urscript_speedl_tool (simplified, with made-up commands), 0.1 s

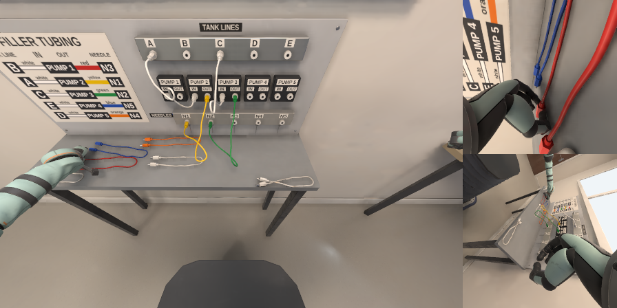R 442 221 204, 11 88 45, -97 -1 26, 0, tips 15 30 91, 16 48 92, 5 36 62. L -630 510 396, -61 79 6, 14 18 -97, 7, tips 13 -26 90, 15 -53 91, 5 -36 62. Base. Head 0 43. Camera 1372, 0 76 65, 100 0 0

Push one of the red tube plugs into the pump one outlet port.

right: speedl(in_tool([0.000, 0.000, 0.000, 0.00, 0.00, 0.00]), a=5)
right: rq_move(254)
right: set_thumb([0.000, 0.000, 0.000])
right: set_index([0.000, 0.000, 0.000])
right: set_middle([0.000, 0.000, 0.000])
left: speedl(in_tool([0.000, 0.000, 0.000, 0.00, 0.00, 0.00]), a=5)
left: rq_move(245)
left: set_thumb([0.000, 0.000, 0.000])
left: set_index([0.002, 0.024, 0.001])
left: set_middle([0.000, 0.000, 0.000])
set_base([0.000, 0.000, 0.00])
set_head([0.00, 0.00])
